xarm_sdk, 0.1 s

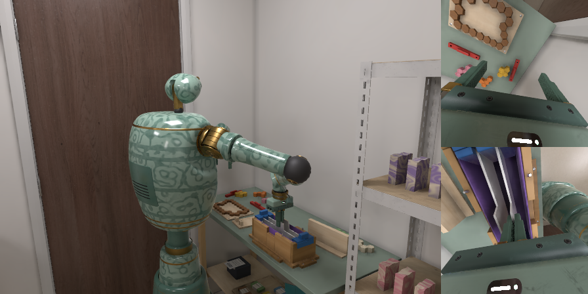R 297 -341 116, 0 0 -100, -97 24 0, 3. L 516 242 227, 0 0 -100, 0 100 0, 110. Base. Camera -773 -1126 747, 67 72 -21, 73 -68 -2
right.set_servo_cartesian([297.4, -340.7, 116.2, -179.9, -0.1, -104.0])
right.set_gripper_position(23)
left.set_servo_cartesian([515.7, 242.1, 226.5, 180.0, 0.0, 180.0])
left.set_gripper_position(850)
base.move(0.0, 0.0, 0.0)

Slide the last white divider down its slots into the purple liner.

right.set_servo_cartesian([296.9, -340.8, 115.7, -180.0, -0.1, -104.1])
right.set_gripper_position(100)
left.set_servo_cartesian([515.8, 241.9, 226.4, 180.0, 0.0, 180.0])
base.move(0.0, 0.1, 0.0)
